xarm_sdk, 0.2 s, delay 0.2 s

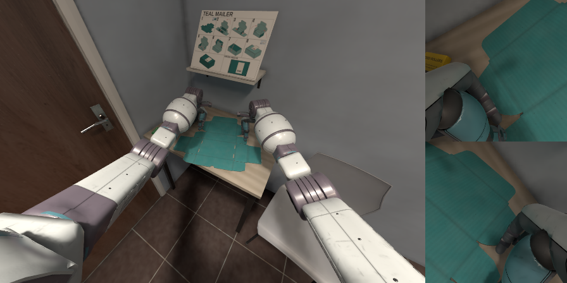R 929 38 812, -22 -4 -98, 93 29 -22, 35, tips 21 20 153, 22 96 154, 9 54 93. L 927 341 812, -35 3 -94, -94 -4 34, 0, tips 21 -44 154, 24 -72 155, 8 -54 93. Base. Head 18 44. Camera 205 25 1423, 69 22 -69, 30 -95 0
right.set_servo_cartesian([929.3, 37.6, 812.3, -167.3, -1.6, 106.8])
right.set_gripper_position(251)
right.move_thumb(21.4, 19.7, 153.0)
right.move_index(21.6, 96.1, 154.3)
right.move_middle(8.6, 54.3, 93.0)
left.set_servo_cartesian([927.1, 341.1, 812.2, 159.8, 2.4, -88.7])
left.set_gripper_position(0)
left.move_thumb(21.5, -43.9, 153.8)
left.move_index(24.1, -71.9, 155.2)
left.move_middle(8.4, -54.5, 93.0)
base.move(0.0, 0.0, 0.0)
head.move(17.5, 43.8)

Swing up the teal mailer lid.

right.set_servo_cartesian([926.4, 37.4, 798.6, -167.3, -1.6, 106.8])
right.set_gripper_position(253)
right.move_thumb(21.4, 19.5, 153.0)
right.move_index(21.6, 96.3, 154.3)
right.move_middle(8.7, 54.3, 93.3)
left.set_servo_cartesian([924.1, 340.2, 796.6, 159.8, 2.4, -88.6])
left.set_gripper_position(1)
left.move_thumb(21.7, -43.9, 153.8)
left.move_index(24.0, -72.1, 155.3)
left.move_middle(8.4, -54.5, 93.1)
